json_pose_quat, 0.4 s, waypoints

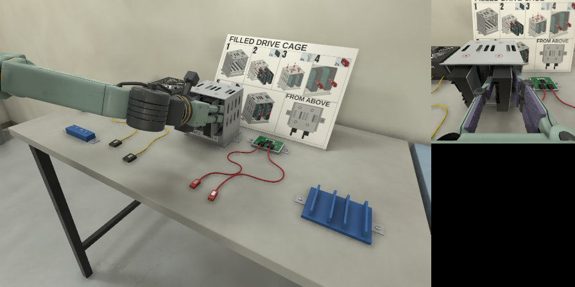R 860 -265 108, 91 -22 -35, -24 -97 -1, 35. Base. Camera 282 -429 368, 83 21 -51, 27 -96 4
{"arm": {"position": [0.860, -0.265, 0.108], "rotation": [0.065, 0.817, -0.100, 0.565], "gripper": 0.035}, "base": [0.000, 0.000, 0.000]}

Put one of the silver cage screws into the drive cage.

{"arm": {"position": [0.819, -0.250, 0.124], "rotation": [0.063, 0.820, -0.107, 0.559]}}
